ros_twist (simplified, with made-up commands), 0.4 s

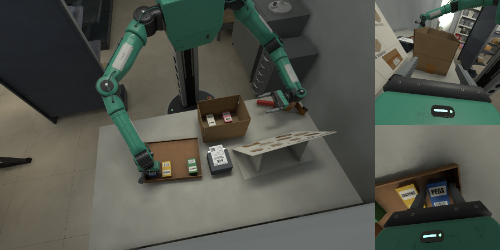R 670 -476 28, 3 -1 -100, -33 -94 0, 60. L 552 271 148, -12 -99 -8, -99 11 6, 100. Base. Camera 1055 -326 1066, -50 11 -86, 33 94 -7

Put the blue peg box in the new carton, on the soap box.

right_twist: {linear: {x: 0.000, y: 0.001, z: -0.003}, angular: {x: 0.00, y: 0.01, z: -0.02}}
right_gripper: {position: 0.041}
left_twist: {linear: {x: 0.000, y: 0.000, z: 0.000}, angular: {x: 0.00, y: 0.00, z: 0.00}}
left_gripper: {position: 0.100}
cmd_vel: {linear: {x: 0.000, y: 0.000}, angular: {z: 0.000}}
